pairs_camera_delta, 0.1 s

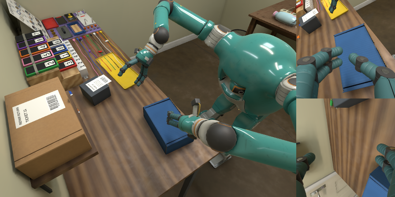R -83 -95 845, -60 78 16, 53 24 81, 109, tips 0 -64 146, 12 62 147, -12 62 147. L 101 67 675, -35 -13 93, 93 7 36, 10, tips 0 14 145, 12 -13 146, -12 -13 147. Base. Camera 739, -2 -66 -75

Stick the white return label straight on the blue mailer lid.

R: position x=-25 y=-21 z=+23 rotation rx=-3.2 ry=-4.9 rz=+0.7 grip=-15 thumb thumb_x=+0 thumb_y=+7 thumb_z=+0 index index_x=+0 index_y=-11 index_z=+0 middle middle_x=+0 middle_y=-11 middle_z=-1 | L: position x=+0 y=+1 z=+0 grip=-1 thumb thumb_x=+0 thumb_y=+0 thumb_z=+0 index index_x=+0 index_y=+1 index_z=+0 middle middle_x=+0 middle_y=+1 middle_z=+0 | base forward=+0 left=+0 turn_left=+0.0
